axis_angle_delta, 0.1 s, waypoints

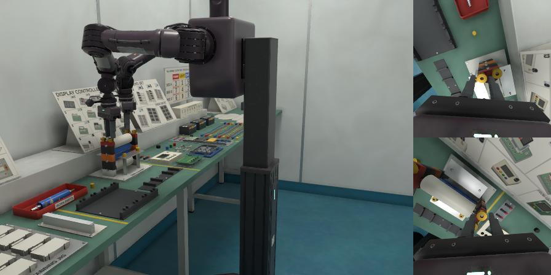R 555 -109 194, 0 0 -100, 66 -75 0, 30. L 517 69 194, 0 0 -100, 92 -40 0, 30. Base. Camera -420 1302 525, 37 -90 -22, -93 -38 -1

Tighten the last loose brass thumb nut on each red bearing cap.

right position: 0.0 0.0 0.0; rotation: 0.00 0.00 1.00 38.5
left position: 0.0 0.0 0.0; rotation: 0.00 0.01 1.00 38.3
base: -0.1 -0.1 0.0
